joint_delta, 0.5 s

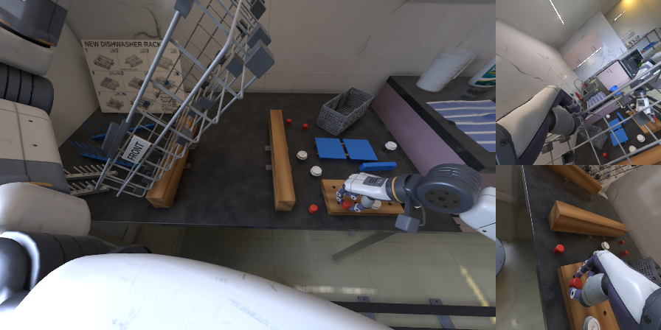R joints 58 71 -68 129 77 -56 -5, 421 -198 41, 1 -6 -100, 50 86 -5, 10, tips 15 29 125, 16 63 126, 7 45 63, -10 43 56, -22 42 51. L joints 101 55 -59 84 139 -69 -35, 527 189 478, 16 -59 -79, -20 77 -61, 0, tips 15 -43 123, 23 -48 125, 6 -45 122, -10 -43 56, -22 -42 51. Torso joints 568. Base. Camera 124 22 512, 59 17 -79, 28 -96 0

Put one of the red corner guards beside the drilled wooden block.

R499503500501500503499512t500492500i500509500m499499509r500498508l501498506 L506498499499498497505500t504466481i495519490m498511492r500500500l501501500 B500500500
